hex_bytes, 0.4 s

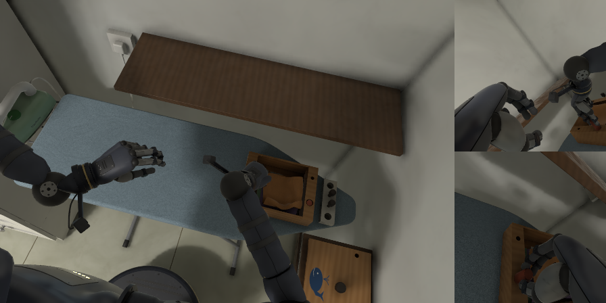R 120 864 353, 0 100 0, 65 0 76, 12, tips 14 31 124, 23 59 125, 6 57 125, -10 43 56, -22 42 51. L -132 685 318, 66 67 34, -59 74 -31, 24, tips 15 -27 124, 23 -67 125, 7 -66 125, -10 -40 66, -21 -39 60. Base. Camera 1833, 6 88 47, 100 -7 0

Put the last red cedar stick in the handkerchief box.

7FF80086D800800800FFF800800800800800800800800800800800800800800800800800800800800800BFB800800800800800800800800800800800800800800800800800800
